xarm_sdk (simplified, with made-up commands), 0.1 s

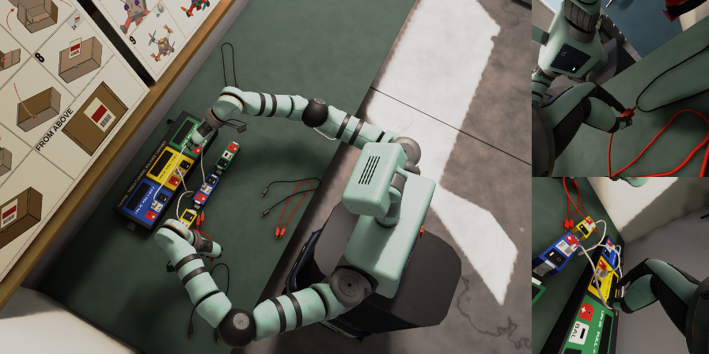R 713 35 120, 31 10 -95, 24 96 17, 10, tips 13 23 104, 13 56 106, 6 36 62. L 496 299 57, 0 0 -100, 90 44 0, 1, tips 12 -30 104, 13 -49 105, 6 -38 53. Base. Camera 323 490 1333, 11 -36 -93, -88 -47 8
right.set_servo_cartesian([712.6, 34.7, 119.9, 169.5, 15.8, 163.2])
right.set_gripper_position(107)
right.move_thumb(12.7, 23.1, 104.4)
right.move_index(12.7, 55.5, 105.7)
right.move_middle(5.5, 36.3, 62.4)
left.set_servo_cartesian([495.7, 298.7, 57.3, -179.9, 0.2, 116.2])
left.set_gripper_position(8)
left.move_thumb(12.4, -29.7, 104.3)
left.move_index(13.4, -48.5, 105.3)
left.move_middle(5.7, -37.6, 52.7)
base.move(0.0, 0.0, 0.0)

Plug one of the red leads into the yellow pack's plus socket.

right.set_servo_cartesian([713.0, 34.6, 119.6, 169.5, 15.8, 163.2])
right.set_gripper_position(123)
right.move_thumb(11.7, 21.2, 105.4)
right.move_index(12.6, 55.6, 105.8)
right.move_middle(5.5, 36.2, 62.2)
left.set_servo_cartesian([483.1, 292.9, 55.7, -179.9, 0.0, 107.2])
left.set_gripper_position(3)
left.move_thumb(13.6, -46.7, 98.2)
left.move_index(16.2, -32.2, 98.3)
left.move_middle(5.7, -36.8, 53.2)
base.move(0.0, -0.1, 0.0)
